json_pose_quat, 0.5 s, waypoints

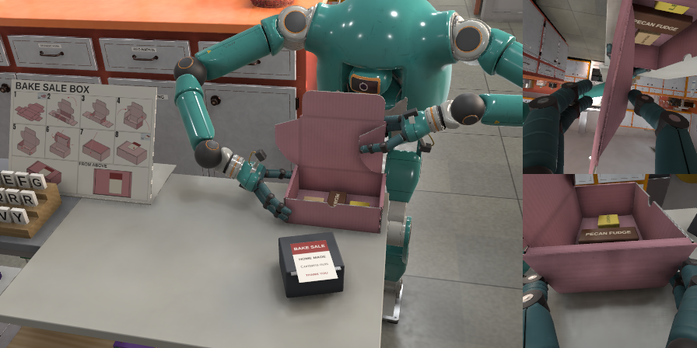R 478 -121 792, -9 91 -41, 100 10 0, 126, tips 0 -80 142, 12 81 142, -12 80 143. L 383 42 924, 12 -90 -42, 98 17 -8, 45, tips 0 32 150, 12 -30 150, -12 -30 150. Base. Camera 1535 233 1600, -77 -32 -55, -35 93 -5
{"right": {"position": [0.478, -0.121, 0.792], "rotation": [0.402, -0.564, -0.623, -0.364], "gripper": 0.126, "thumb": [0.000, -0.080, 0.142], "index": [0.012, 0.081, 0.142], "middle": [-0.012, 0.080, 0.143]}, "left": {"position": [0.383, 0.042, 0.924], "rotation": [0.388, 0.525, 0.661, -0.371], "gripper": 0.045, "thumb": [0.000, 0.032, 0.150], "index": [0.012, -0.030, 0.150], "middle": [-0.012, -0.030, 0.150]}, "base": [0.000, 0.000, 0.000]}

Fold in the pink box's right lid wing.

{"right": {"rotation": [0.400, -0.567, -0.621, -0.365], "thumb": [0.000, -0.056, 0.149], "index": [0.012, 0.065, 0.148], "middle": [-0.012, 0.063, 0.149]}, "left": {"position": [0.392, 0.063, 0.923], "rotation": [0.390, 0.541, 0.646, -0.372], "gripper": 0.126, "thumb": [0.000, 0.096, 0.131], "index": [0.012, -0.094, 0.134], "middle": [-0.012, -0.094, 0.133]}}
